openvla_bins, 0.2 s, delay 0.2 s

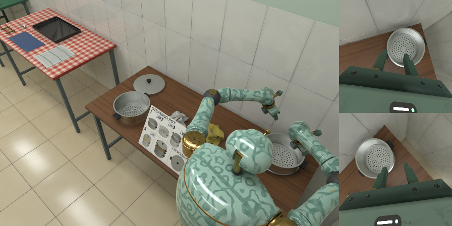R 684 192 1366, 41 53 74, 31 69 -66, 44. L 609 13 1539, 49 50 72, 31 67 -67, 44. Base. Camera 1462, -1 -69 -72

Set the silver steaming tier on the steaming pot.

129 138 139 127 127 129 102 128 138 139 128 128 129 102 128 128 128
